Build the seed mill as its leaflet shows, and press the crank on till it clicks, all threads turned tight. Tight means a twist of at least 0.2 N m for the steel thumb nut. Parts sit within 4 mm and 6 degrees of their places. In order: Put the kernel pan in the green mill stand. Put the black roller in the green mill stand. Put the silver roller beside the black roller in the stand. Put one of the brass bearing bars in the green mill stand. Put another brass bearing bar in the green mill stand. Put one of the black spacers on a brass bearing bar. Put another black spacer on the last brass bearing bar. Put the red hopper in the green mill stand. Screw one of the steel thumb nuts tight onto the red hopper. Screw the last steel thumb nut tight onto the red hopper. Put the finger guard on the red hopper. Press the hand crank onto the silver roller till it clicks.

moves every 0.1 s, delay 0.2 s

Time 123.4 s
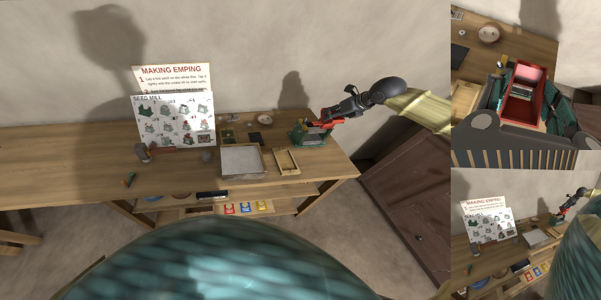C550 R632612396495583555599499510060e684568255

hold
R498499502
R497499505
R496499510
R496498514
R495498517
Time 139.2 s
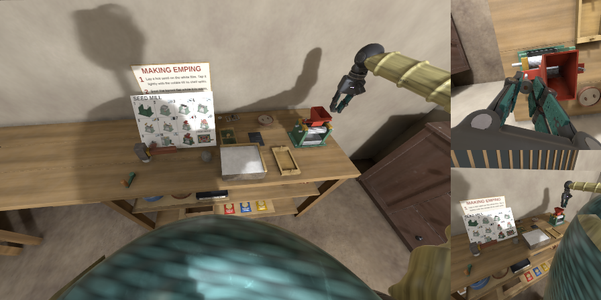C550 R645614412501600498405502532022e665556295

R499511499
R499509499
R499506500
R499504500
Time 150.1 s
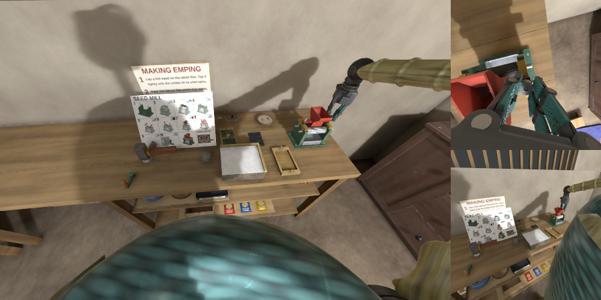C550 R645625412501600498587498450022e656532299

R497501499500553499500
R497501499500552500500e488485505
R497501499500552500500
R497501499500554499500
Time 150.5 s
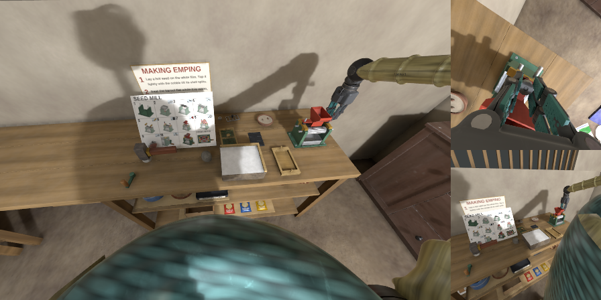C550 R645625412501600499525498403022e652527300

R497501499500555499500
R497501499500555499500
R497502499500555499500e481483509
R498502499499541499500
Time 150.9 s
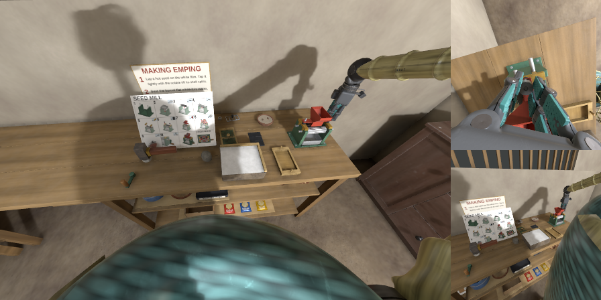C550 R645625412501600499447500415022e647520302

R498502499499519500500e490492505
hold
R498502498500501500500
hold
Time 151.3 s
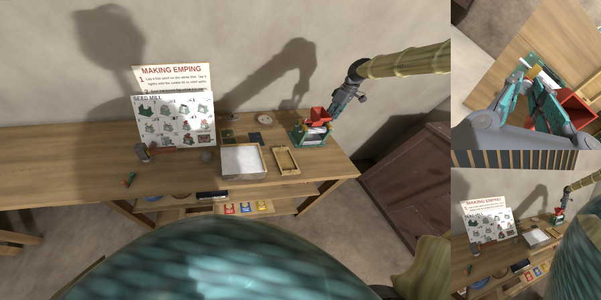C550 R645625412501600499414500448022e641515304

R498502499499500500510
R497501499499500500509
hold
R499498500500486500500
R499498500500463500500
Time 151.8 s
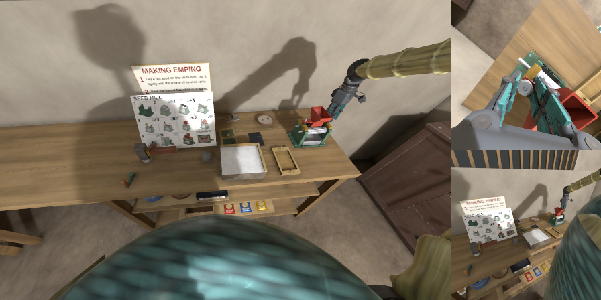C550 R645625412501600498414500449031e641514305

R498499500500449501500
R498499499500445501500
R499499499500445501500
R499499500500445501500
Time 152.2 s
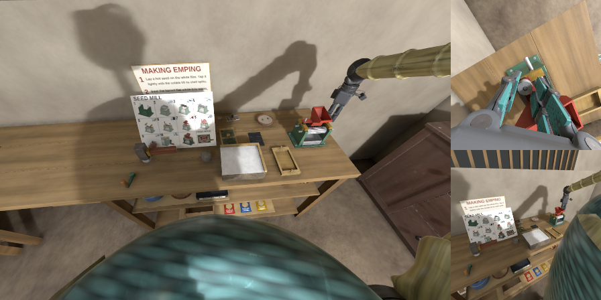C550 R645625412501600498446499416031e645518303

R500499500500446501500
R500500500500447500500
R499499500500448500500
R498499500500447501500
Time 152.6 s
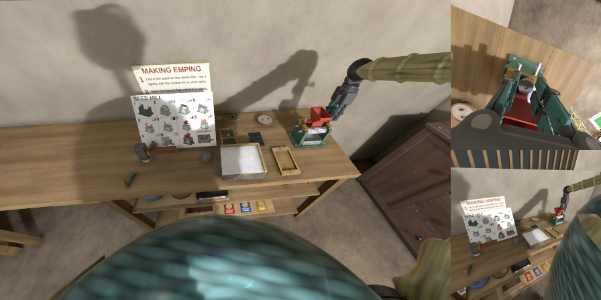C550 R645625411501600498526498403031e651525300

R499499500500447501500
R498500500500448501500
R498500500500448501500
R498500499500448500500
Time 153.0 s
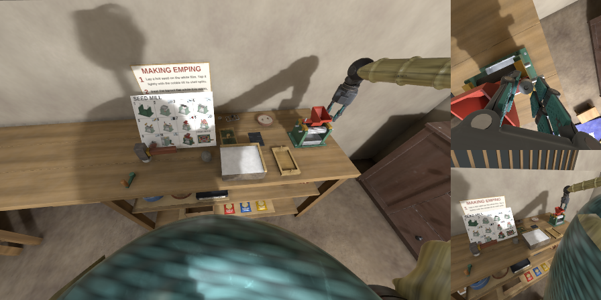C550 R645625412501600498587498451031e655530299

R499499499500448500500
R500500500500448500500
R500500500500448500500
R498500500499448500500
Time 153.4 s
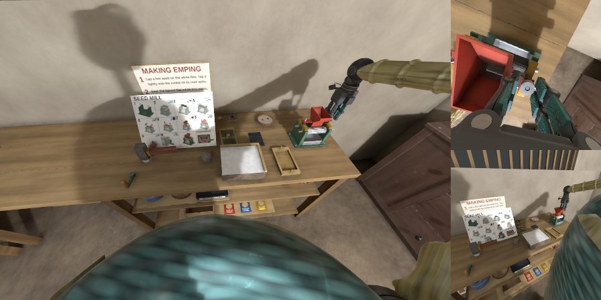C550 R645625412501600498596499527031e658535298

R498499500499448501500
R498499500500447501500
R499500499500448500500
R500499499500448500500e505511498
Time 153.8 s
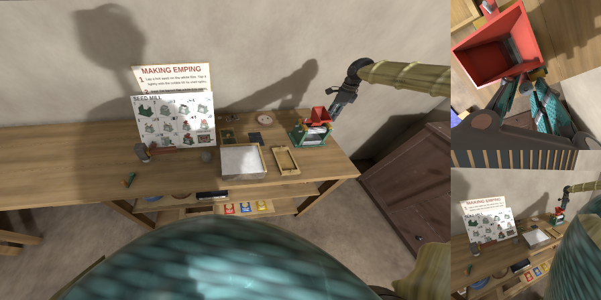C550 R645625412501600498548502588031e660539297

R500499500500448501500
R499500500500448501500
R499500500500448500500
R499499500500448500500
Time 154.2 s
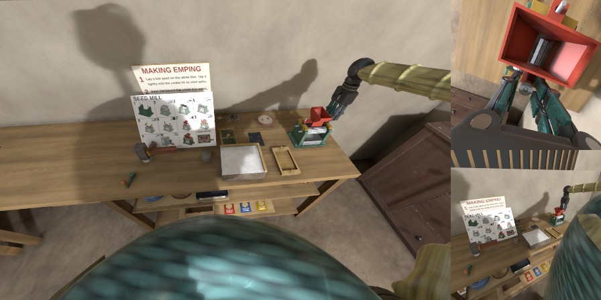C550 R645625411501600498471502596031e662543296

R499499500499448500500e504513498
R498500500499461500500e504517500
R498501500500482500500
R498500499
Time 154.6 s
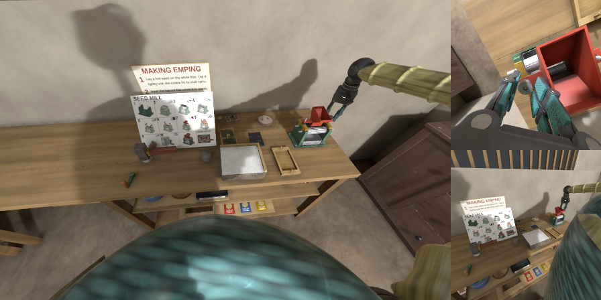C550 R645625412501600498412502547031e663547296

hold
R498499500500501500469
hold
R499499500
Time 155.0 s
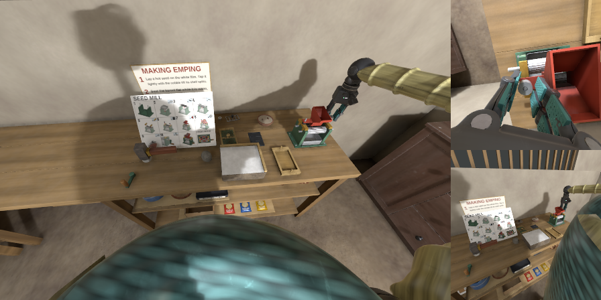C550 R645625412501600498405502532031e664550296

hold
hold
R497499499500514500500e496487501
R497499499500535499500e492477503
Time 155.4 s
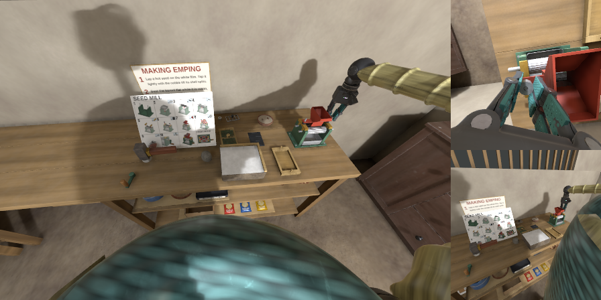C550 R645625412501600498405502533022e664550296

R497499499500548499500
R497499499500552499500
R498499499500553500500
R497499499500554500500
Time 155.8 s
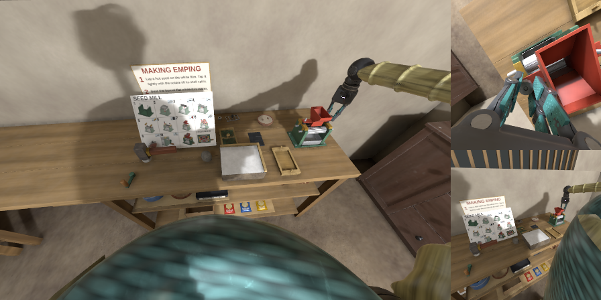C550 R645625412501600499428502569022e662544296

R497499499500553499500
R497499499500553499500
R497499499500553500500
R497500499500553500500
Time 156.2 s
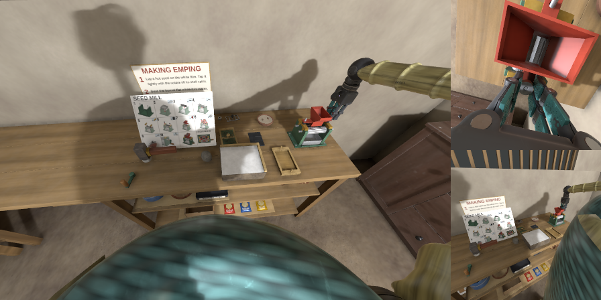C550 R645625412501600498499502600022e660540297

R497500499500554499500
R497500499500554499500
R497500499500553499500
R497500499500553499500
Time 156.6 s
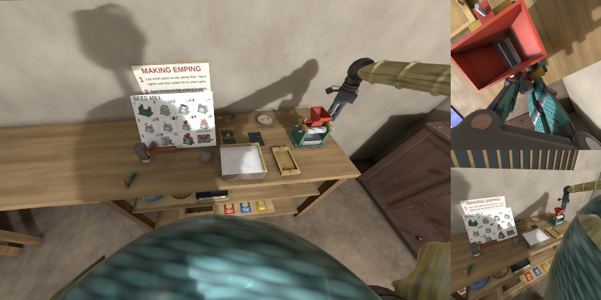C550 R645625412501600498571501571022e659537298

R497500499500553499500
R497500499500553499500
R497500499500553499500
R497500499500553499500
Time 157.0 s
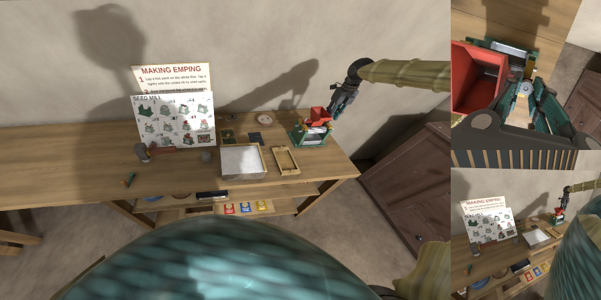C550 R645625412501600498600499499022e656533298

R497500499500553499500e490485504
R497500499500553499500
R497500499500553499500
R497500499500554499500
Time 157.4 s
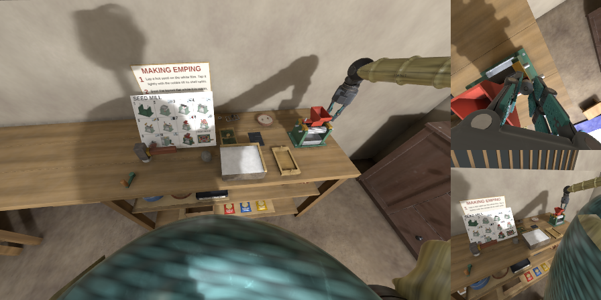C550 R645625412501600498570498429022e653528300

R497500499500555499500
R497501499500556500500
R497501499500556500500
R498501499500556499500
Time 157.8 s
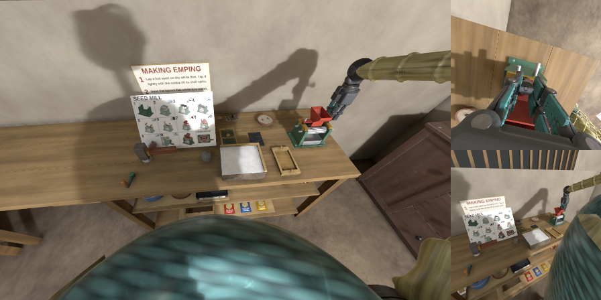C550 R645625412501600499497499400022e649522301

R498501499500556499500
R498501499500542499500
R498501499499519500500
R498501499499505500500
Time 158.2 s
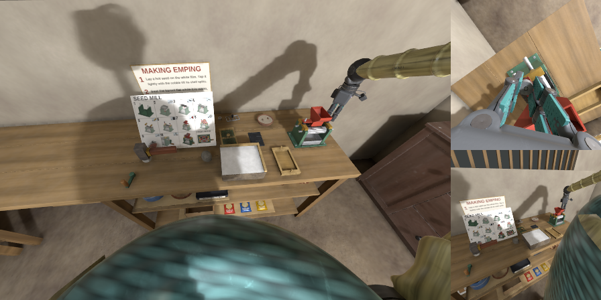C550 R645625412501600499424500435022e643516304

hold
R498501499500501500510
R498501499500501500508
R498500499
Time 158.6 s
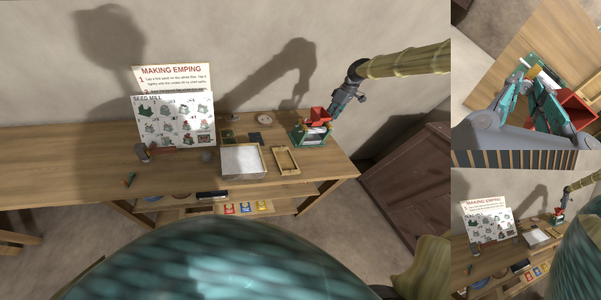C550 R645625412501600498414500448022e641515305

R498499499499486500500
R499498499500463500500
R499499500500449501500e514512494
R498499499500445501500
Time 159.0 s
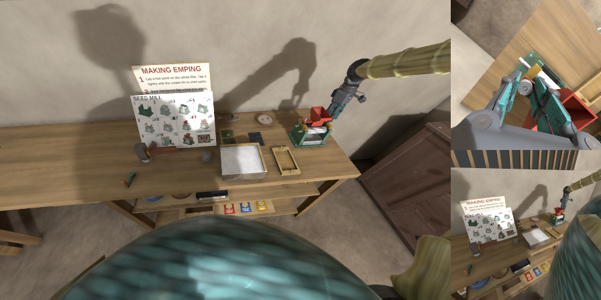C550 R645625412501600498419500442030e642515304

R499499500500445500500
R500500500500445500500
R500499500500446501500
R499500500499447501500
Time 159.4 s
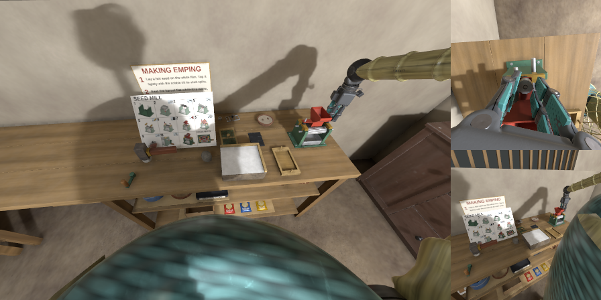C550 R645625412501600498485499401030e648521302

R499499500500448501500
R499499500500448501500
R500499499500448500500
R499500500500448500500
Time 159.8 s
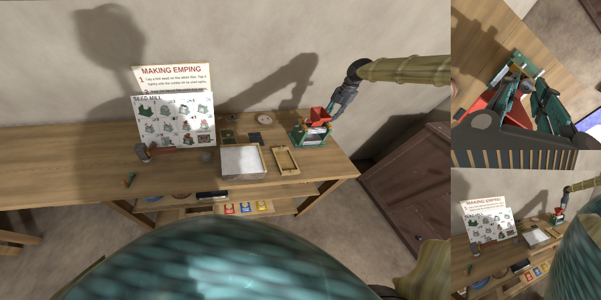C550 R645625412501600498561498421030e653527300

R498500500500448501500
R499500499500447501500
R499499500500447500500
R499499500500448500500
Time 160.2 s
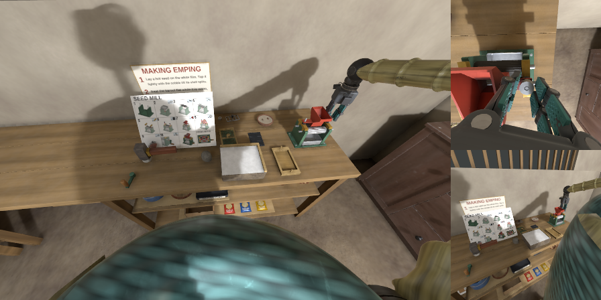C550 R645625412501600498599499488030e657533298

R499499500500448500500
R499500499499448500500
R499500500499448501500
R498500500500448501500
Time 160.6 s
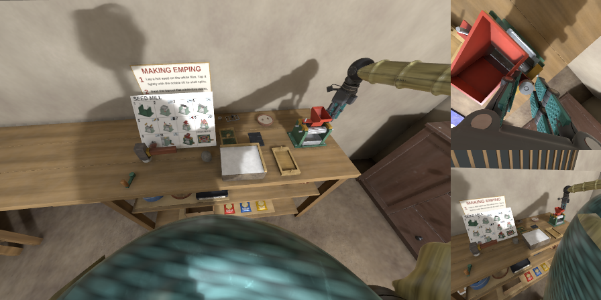C550 R645625412501600499578500563030e659537297

R499500500500448500500e505511497
R500499500500448500500
R500499500500448501500
R499499500500448501500
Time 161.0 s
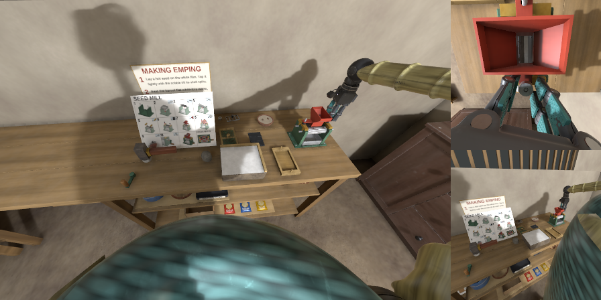C550 R645625412501600498511502599030e661541297

R499499500500447500500
R499499500500448500500
R499500500499448500500e504514499
R499501499499461500500e505518499
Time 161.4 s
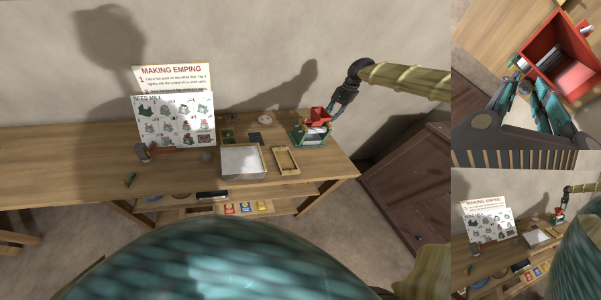C550 R645625412501600499436502577030e662544296

R499500499500483500500
hold
hold
hold
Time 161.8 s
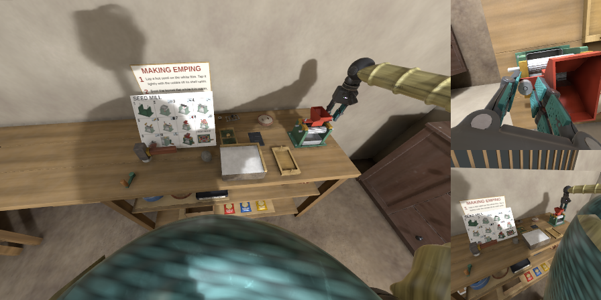C550 R645625411501600498405502533030e664549296

R499500500500500500470
hold
hold
hold
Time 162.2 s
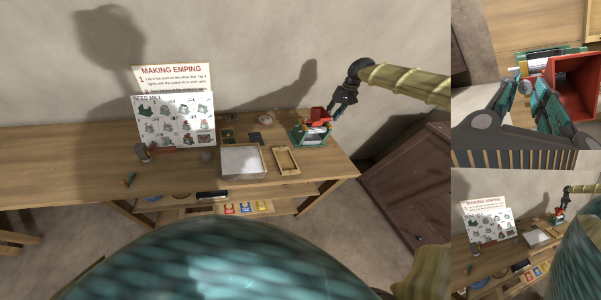C550 R645625412501600498405502533030e664549296

R497499500500503500500
R497500500500520500500e494484503
R497500499500540500500e492477503
R498500499500550499500
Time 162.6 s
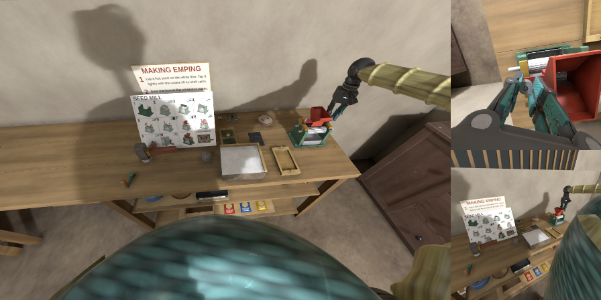C550 R645625412501600498406502534022e664549296

R498500499500553499500
R498500499500553500500
R497500499500553500500
R497500499500553500500
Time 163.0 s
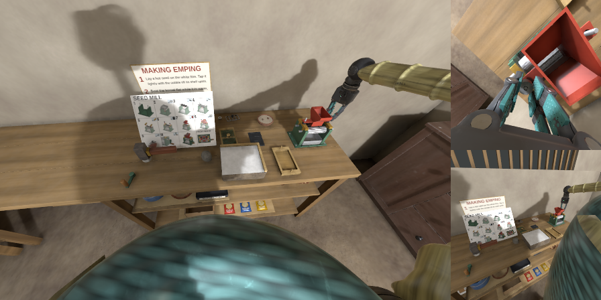C550 R645625412501600499449502586022e661542296

R497500499500553500500
R497500499500553499500
R497500499500553499500
R497500499500553499500
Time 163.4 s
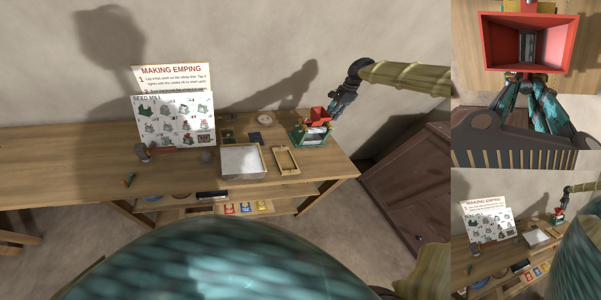C550 R645625412501600498525501597022e660539297

R497500499500553500500
R497500499500553500500
R497500499500553499500
R497500499500552499500
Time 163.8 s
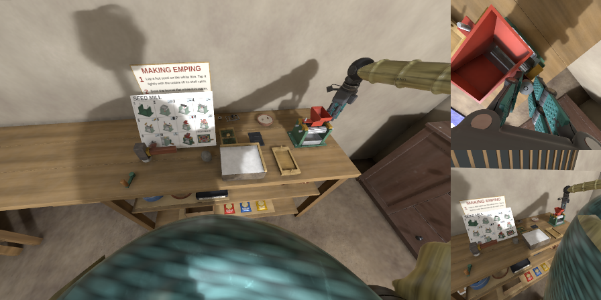C550 R645625412501600498587500550022e658535298

R497500499500552499500
R497500499500553499500
R497500499500554499500
R497500499500553499500
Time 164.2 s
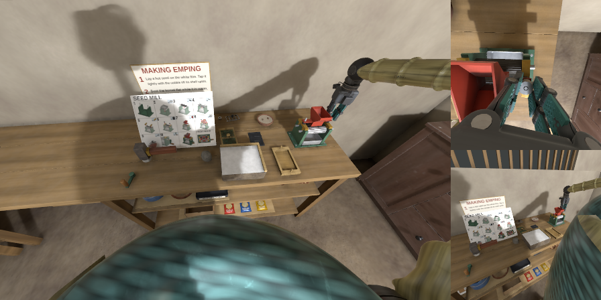C550 R645625412501600498597499474022e655531299

R497501499500553499500
R497501499500553500500
R497501499500554500500e487484506
R497501499500555499500
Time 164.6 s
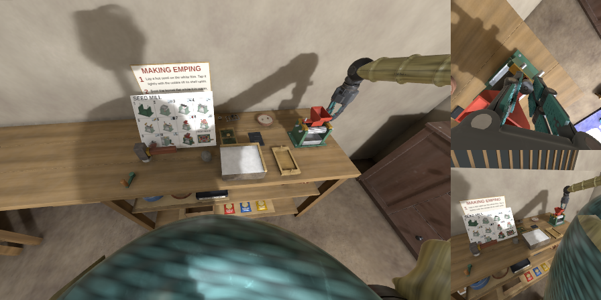C550 R645625412501600499549498413022e652526300

R497501499500555499500
R497501499500556499500
R498501499500556500500
R498501499500553500500
